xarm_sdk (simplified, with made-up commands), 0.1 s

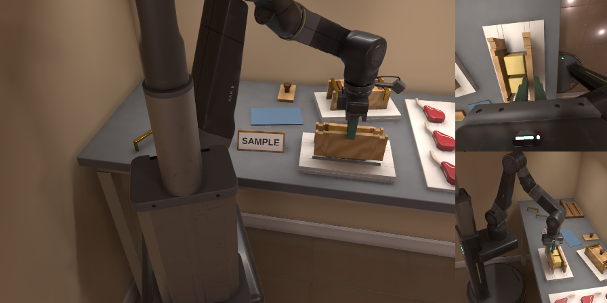R 195 -441 120, -1 -3 -100, -92 40 0, 11. Base. Camera -524 -8 704, 77 -12 -63, -18 -98 -4
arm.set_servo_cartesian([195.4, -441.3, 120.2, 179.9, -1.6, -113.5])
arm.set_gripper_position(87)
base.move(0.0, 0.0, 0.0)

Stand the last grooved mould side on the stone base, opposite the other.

arm.set_servo_cartesian([195.8, -441.2, 118.2, 179.9, -1.6, -113.5])
arm.set_gripper_position(2)
base.move(-0.2, -0.1, 0.0)
